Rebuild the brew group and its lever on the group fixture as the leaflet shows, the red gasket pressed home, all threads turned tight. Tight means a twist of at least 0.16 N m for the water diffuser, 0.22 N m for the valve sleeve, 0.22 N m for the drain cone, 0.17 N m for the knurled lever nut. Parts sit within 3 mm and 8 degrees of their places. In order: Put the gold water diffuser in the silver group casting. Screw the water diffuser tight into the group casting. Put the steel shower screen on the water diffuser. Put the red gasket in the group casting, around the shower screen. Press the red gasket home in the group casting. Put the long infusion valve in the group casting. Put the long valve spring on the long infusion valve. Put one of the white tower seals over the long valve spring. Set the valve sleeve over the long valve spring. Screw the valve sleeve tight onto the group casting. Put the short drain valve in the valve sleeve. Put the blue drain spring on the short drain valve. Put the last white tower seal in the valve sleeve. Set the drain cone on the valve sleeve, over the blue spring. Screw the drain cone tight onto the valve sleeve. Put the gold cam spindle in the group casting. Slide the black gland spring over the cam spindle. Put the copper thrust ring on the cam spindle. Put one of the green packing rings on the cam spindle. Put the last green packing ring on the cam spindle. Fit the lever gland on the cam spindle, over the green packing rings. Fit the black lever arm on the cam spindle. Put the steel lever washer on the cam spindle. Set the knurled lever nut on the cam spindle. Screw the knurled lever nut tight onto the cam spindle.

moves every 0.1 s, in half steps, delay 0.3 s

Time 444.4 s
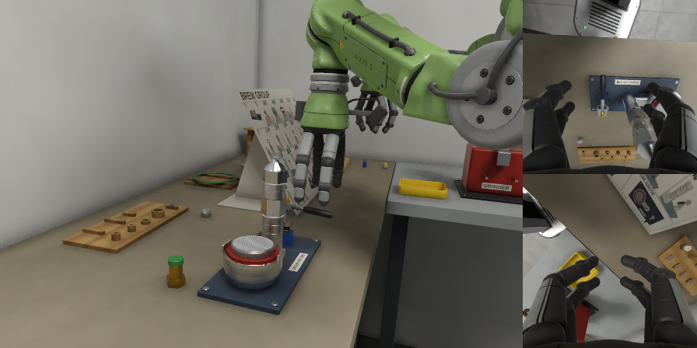C513 R580532540500600500452500588031t518477646i518524647m482524647r482476647e603496472 L526544416497600498467497405109t519561647i518436647m482436647r482563647e562504352

L454492478t500493500i500511500m500511500r500488500
L448486495t500492500i500511500m500511500r500488500
L443482509t500492500i500511500m500511500r500488500
L441482519t500492500i500512500m500512500r500488500
L445484527t500492500i500512500m500512500r500488500
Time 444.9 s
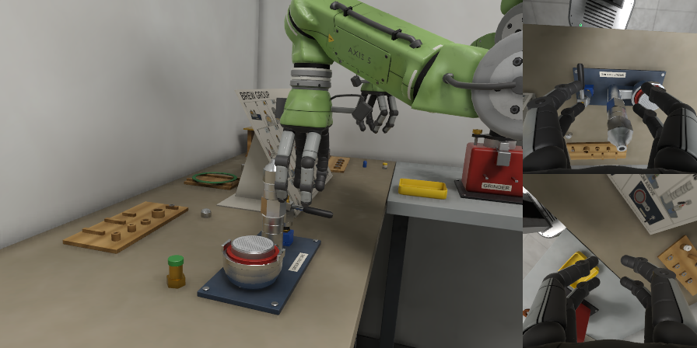C513 R580532540500600500452500588031t518477646i518524647m482524647r482476647e603496472 L517542408498600498468498405081t519551647i518454647m482454647r482544647e566502352

L446484533t500492500i500512500m500512500r500488500
L449484536t500489500i500513500m500513500r500488500
L450484540t500496500i500513500m500513500r500495500
L452486544502498502500t500501500i500506500m500506500r500495500
L454490543t500498499i500502499m500502499r500498499
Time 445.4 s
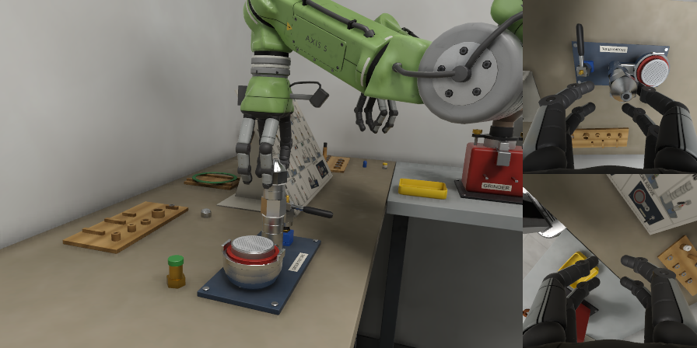C513 R580532540500600500452500588031t518477646i518524647m482524647r482476647e603496472 L502538414498600498468497405053t519541647i518471647m482471647r482526647e557500364

L454492543502498500500t500483497i500518493m500518493r500480493
L455492545t500498500i500503500m500503500r500498500
L455494547502500500500t500499500i500499501m500499501
L457498547504500499500t500497501r500507503
L457500547t500489500
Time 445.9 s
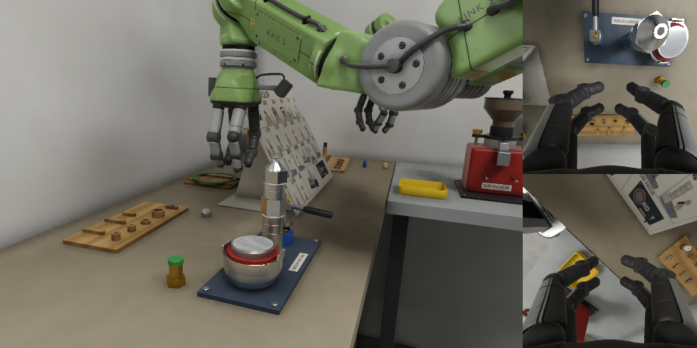C513 R580532540500600500452500588031t518477646i518524647m482524647r482476647e604496472 L489536426499600498469498405023t519527645i518488644m482488644r482511644e545498375

L460502548502498500500t500489500
L460504550t500484494i500524489m500524489r500475489
L460508548502498502500t500499500i500499500m500499500r500501500
L462512548t500495499i500505498m500505498r500494498
L464514549t500504503i500487505m500489504r500511504
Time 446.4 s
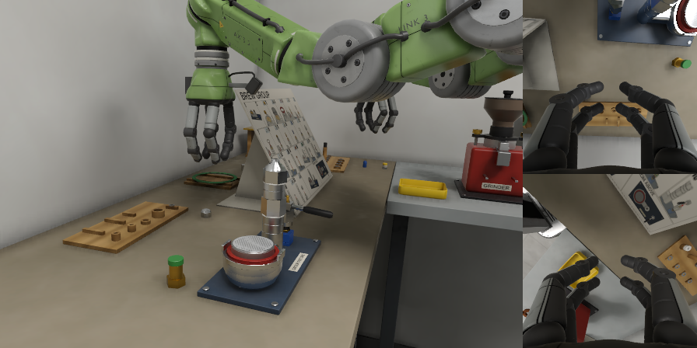C513 R580532540500600500452500588031t518477646i518524647m482524647r482476647e604496472 L479536437500600499469499405021t519521646i518483646m482483646r482517646e532496387

L464516549i500492503
L466522549
L469528546
L470534542r500501500
L473538537
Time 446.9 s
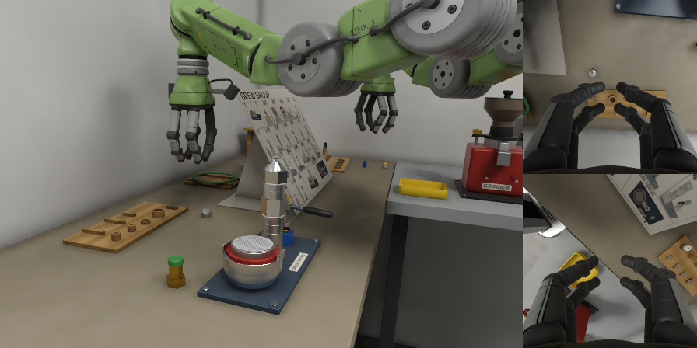C513 R580532540500600500452500588031t518477646i518524647m482524647r482476647e604496471 L468539452500600499470499405016t519517646i518484646m482484646r482516646e522496398

L477542534
L482544529
L488544519
L494538512
L499532504
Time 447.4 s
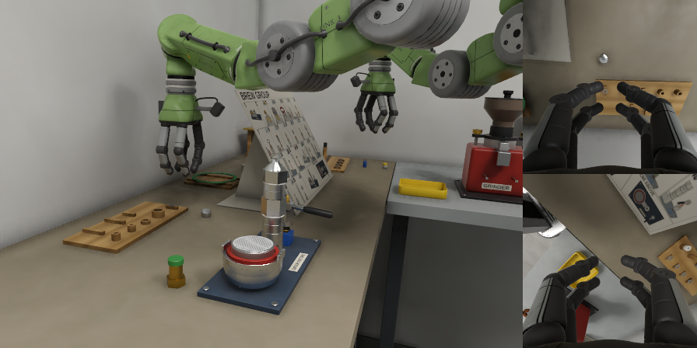C513 R580532540500600500452500588031t518477646i518524647m482524647r482476647e604496471 L460549463500600499470499405018t519517646i518483647m482482646r482517647e515494407

L500526500
L502518498
L502506498502500500500
hold
hold
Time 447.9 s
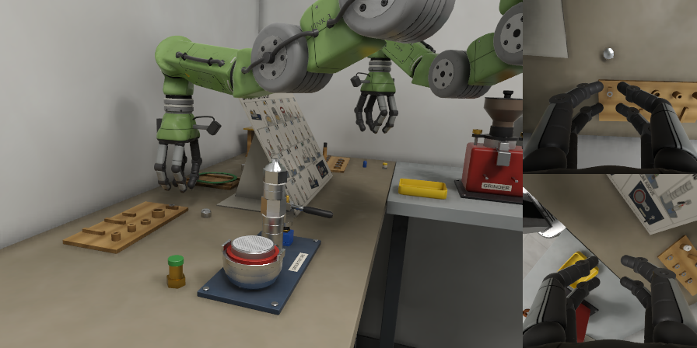C513 R580532540500600500452500588031t518477646i518524647m482524647r482476647e604496471 L459558465500600500470499405018t519517646i518483647m482482646r482517647e513495410

hold
hold
hold
L501496496
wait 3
L500510498e497514503
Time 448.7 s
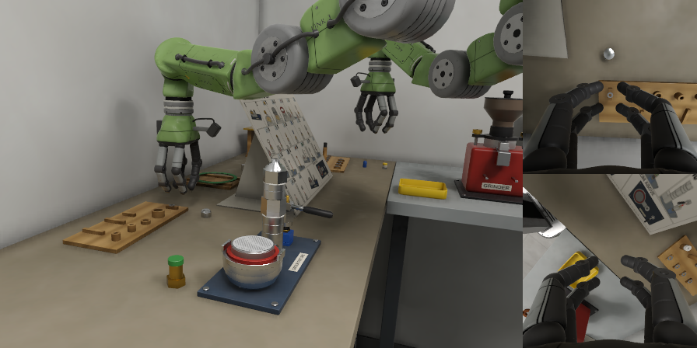C513 R580532540500600500452500588031t518477646i518524647m482524647r482476647e604496471 L459558466500600500470500405018t519517646i518483647m482482646r482517647e513495409

L500522498e497514503
L501532496
L500528498
L502530498
L502522498
hold
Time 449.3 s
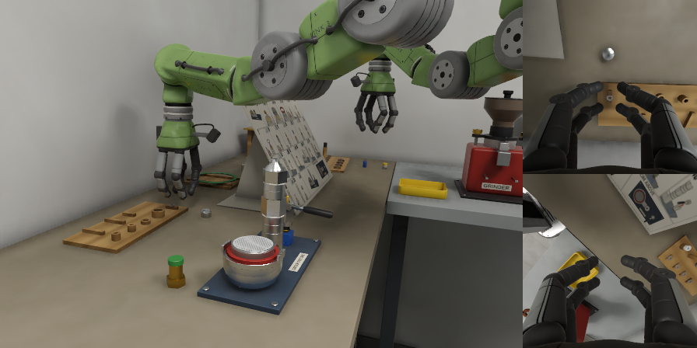C513 R580532540500600500452500588031t518477646i518524647m482524647r482476647e604497472 L459561465500600500470500405018t519517646i518483647m482482646r482517647e513497410

hold
hold
Lt500495500i500505500m500505500r500495500
hold
Lt500495500i500505500m500505500r500495500
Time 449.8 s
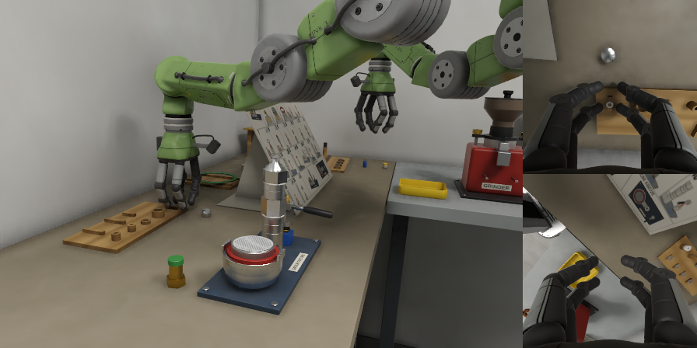C513 R580532540500600500452500588031t518477646i518524647m482524647r482476647e604497471 L459567465500600500470500405018t519517646i518483647m482482646r482517647e513498410

Lt500495500i500505500m500505500r500495500
Lt500495500i500505500m500505500r500495500
Lt500495500i500505500m500505500r500495500
Lt500495500i500505500m500505500r500495500
Lt500498500i500502500m500503500r500497500
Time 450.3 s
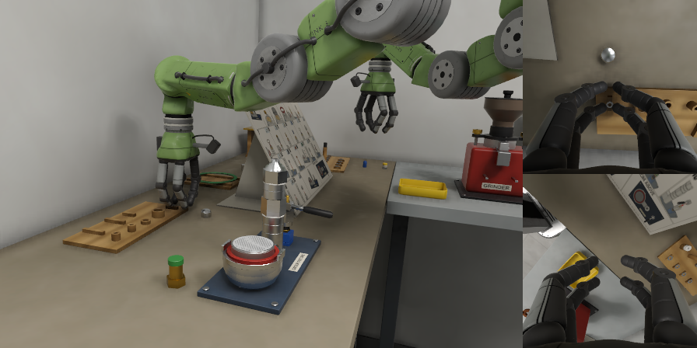C513 R580532540500600500452500588031t518477646i518524647m482524647r482476647e604497471 L459567465500600500470500405005t519510647i518489647m482489647r482511647e513498410

Lt500496498i500507497m500506497r500494497
Lt500494497i500509496m500509496r500491496
Lt500497498i500506497m500505497r500494497
Li500505498
hold
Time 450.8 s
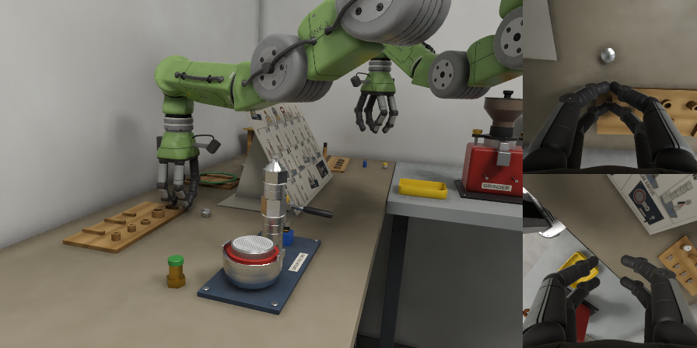C513 R580532540500600500452500588031t518477646i518524647m482524647r482476647e604497471 L459567465500600500470500405000t519506646i518493647m482493647r482507647e513498410

Lt500497499
L500496498m500506498
L500492498
L502486498
L502480498
L502478498i500504498
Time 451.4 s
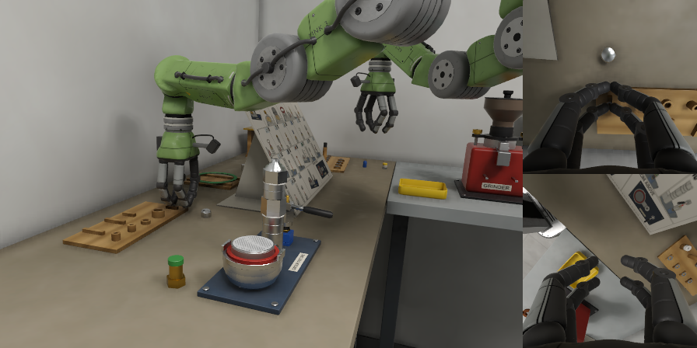C513 R580532540500600500452500588031t518477646i518524647m482524647r482476647e604497471 L459566466500600500470500405000t519506646i518494646m482492647r482507647e513498410

L501478496
L501484496t500498499
hold
hold
hold
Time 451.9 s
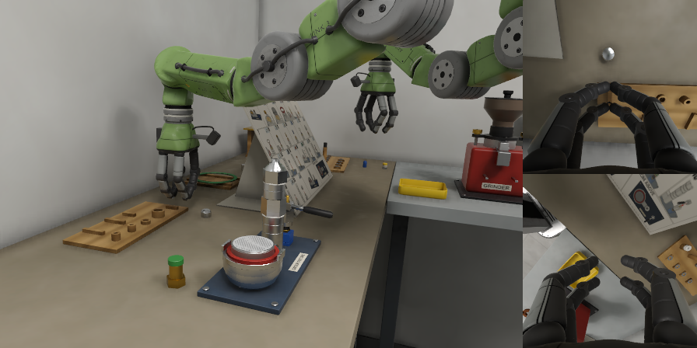C513 R580532540500600500452500588031t518477646i518524647m482524647r482476647e604497471 L459562465500600500470500405000t519506646i518493646m482492647r482507647e513498409

L512486489500496500500
L526472478500490500500
L547462461500480500500
L564458447500470500500
L573460441500462500500
L572464445498460498500
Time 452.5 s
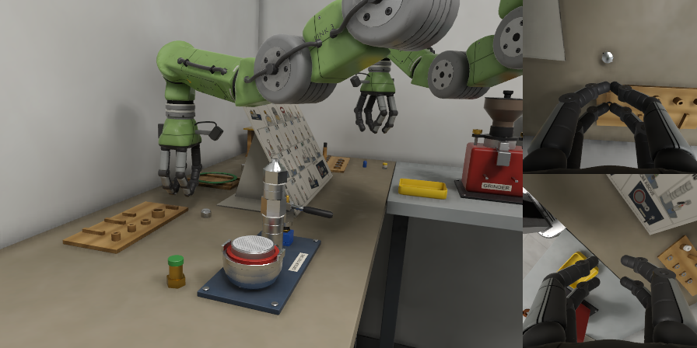C513 R580532540500600500452500588031t518477646i518524647m482524647r482476647e604497471 L461559464500600500473500404000t519506646i518493646m482492647r482507647e515499407

L571472451498458498500
L571478459498458498500
L572484463500458498500
L572484465500458498500
L573484461500458498500
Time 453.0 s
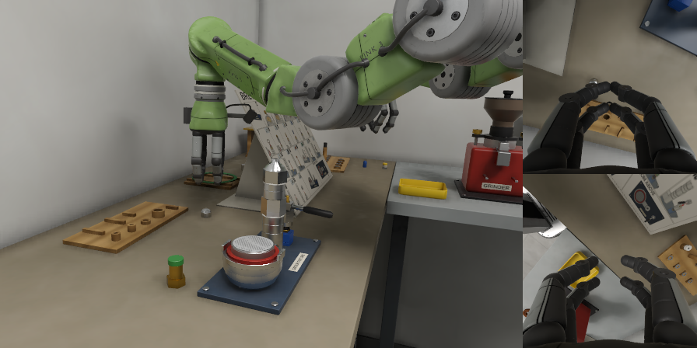C513 R580532540500600500452500588031t518477646i518524647m482524647r482476647e604497472 L476550452499600501500501400000t519506646i518493646m482492647r482507647e529507395

L572484457497458497500
L573482451497460497500
L576480448500460498500
L581480443500460498500
L579484441498464498500
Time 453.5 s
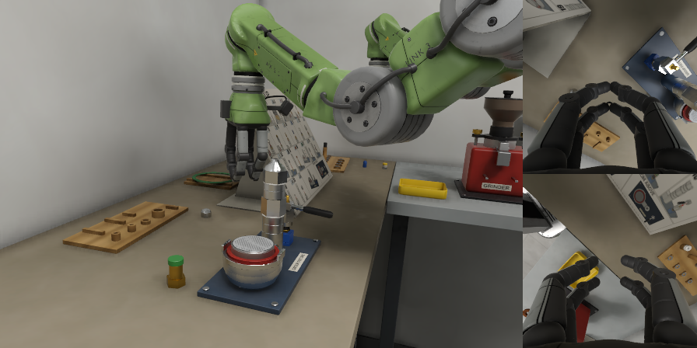C513 R580532540500600500452500588031t518477646i518524647m482524647r482476647e604497472 L496545441499600500540501408000t519506646i518493646m482492647r482507647e541509384

L559500454498476498500
L535514472500488498500
L516516488
hold
hold
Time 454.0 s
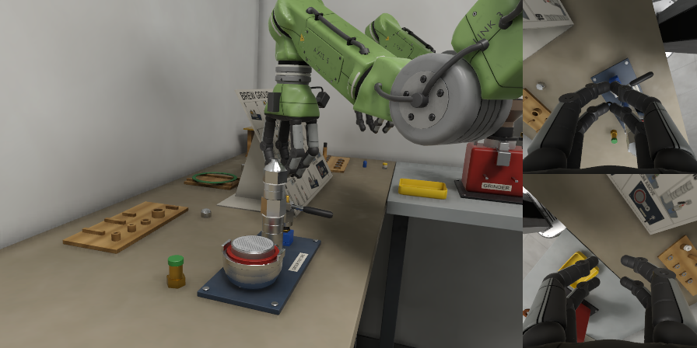C513 R580532540500600500452500588031t518477646i518524647m482524647r482476647e603497472 L515541429499600500566500425000t519506646i518493646m482492647r482507647e553507368

hold
hold
hold
hold
hold
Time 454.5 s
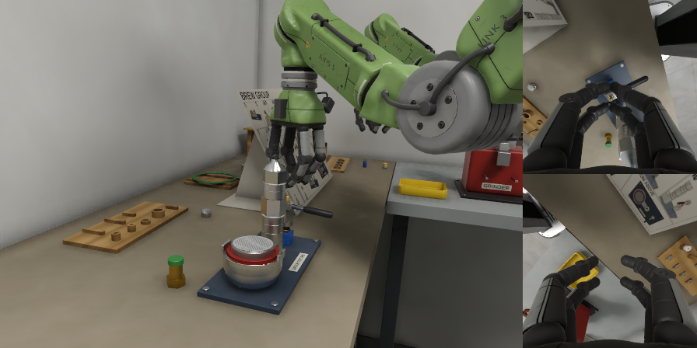C513 R580532540500600500452500588031t518477646i518524647m482524647r482476647e603497472 L516543427500600500567500426000t519506646i518493646m482492647r482507647e554508366

hold
hold
hold
L502500498
hold
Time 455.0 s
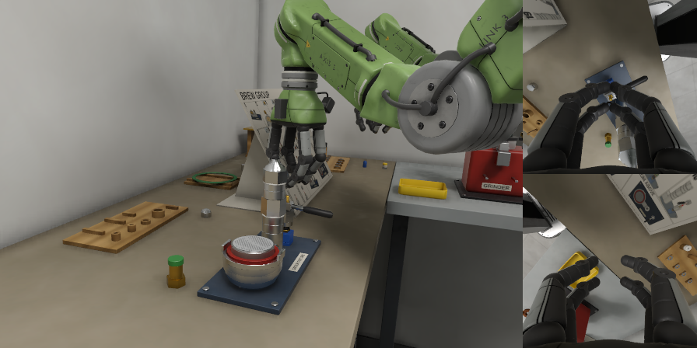C513 R580532540500600500452500588031t518477646i518524647m482524647r482476647e603497472 L517543427500600500567500426000t519506646i518493646m482492647r482507647e554508366

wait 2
L502504498
L503508495
L503512495e503504495
L503512495e503500495
L503510497e503500495
L502508498i500503499e502502498
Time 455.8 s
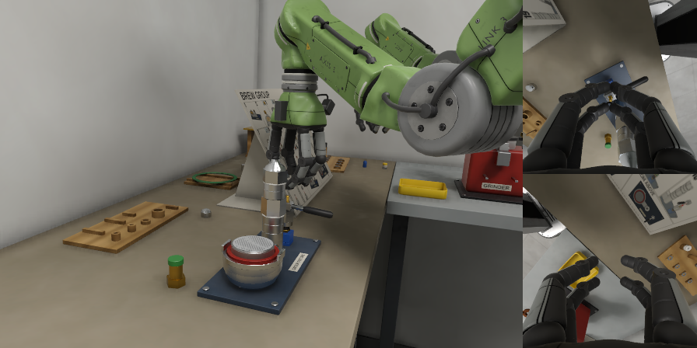C513 R580532540500600500452500588031t518477646i518524647m482524647r482476647e603497472 L517544427500600500567500426000t519506646i518493646m482492647r482507647e554509366

L500506498e502502498
L500506498e502500498
L502504498i500504498e502500498
Le502500498
hold
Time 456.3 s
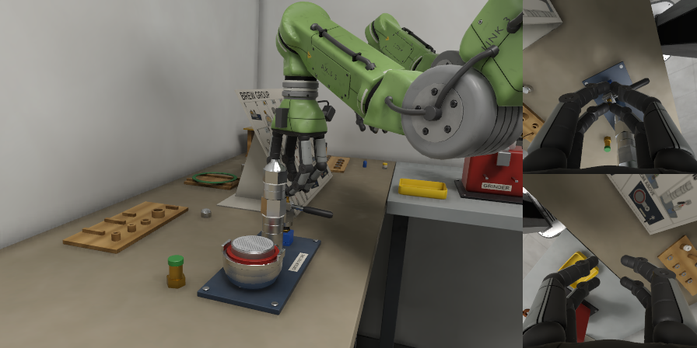C513 R580532540500600500452500588031t518477646i518524647m482524647r482476647e603497472 L517547427500600500567500426000t519506646i518493646m482492647r482507647e555509365

hold
Lt500503499i500497500m500498500r500502500
hold
hold
Lt500504500i500498500m500498500r500502500
